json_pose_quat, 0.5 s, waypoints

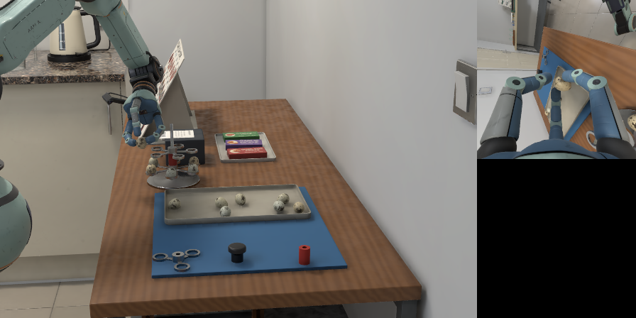R 379 15 158, -48 -75 -46, 43 26 -86, 22, tips 0 -17 145, 18 9 146, -19 9 146. Base. Camera -391 -1524 637, 54 79 -30, 82 -57 -1
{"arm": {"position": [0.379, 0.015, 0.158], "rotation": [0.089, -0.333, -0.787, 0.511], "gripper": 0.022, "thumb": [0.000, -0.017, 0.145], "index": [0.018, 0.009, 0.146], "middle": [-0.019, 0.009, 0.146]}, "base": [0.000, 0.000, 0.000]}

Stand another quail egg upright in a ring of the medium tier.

{"arm": {"position": [0.398, 0.100, 0.167], "rotation": [-0.056, -0.009, -0.769, 0.636], "gripper": 0.007, "thumb": [0.000, -0.017, 0.146], "index": [0.014, 0.008, 0.145], "middle": [-0.014, 0.008, 0.144]}}
